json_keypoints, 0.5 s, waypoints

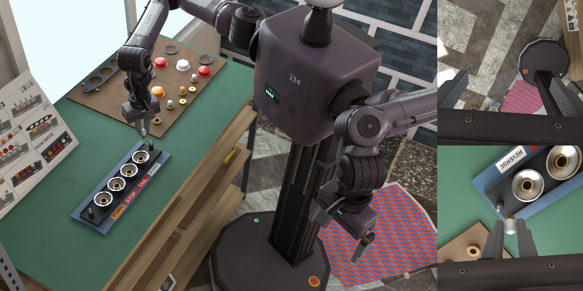R 371 -351 119, -1 0 -100, 99 -10 -1, 16. L 341 382 409, 0 0 -100, 0 -100 0, 110. Base. Camera 889 632 1247, -44 -51 -74, -79 61 5
{"right": {"points": [372.5, -350.8, 239.3, 353.2, -349.2, 119.5, 389.3, -352.8, 119.1]}, "left": {"points": [341.7, 381.8, 528.6, 341.4, 316.8, 408.6, 341.3, 446.8, 408.6]}, "base": [0.0, 0.0, 0.000]}

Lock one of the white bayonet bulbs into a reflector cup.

{"right": {"points": [408.2, -315.5, 200.2, 394.3, -315.4, 80.2, 421.8, -316.0, 80.2]}, "left": {"points": [340.3, 382.9, 528.6, 340.1, 317.7, 408.7, 340.1, 447.7, 408.5]}, "base": [-0.1, 0.1, 0.000]}
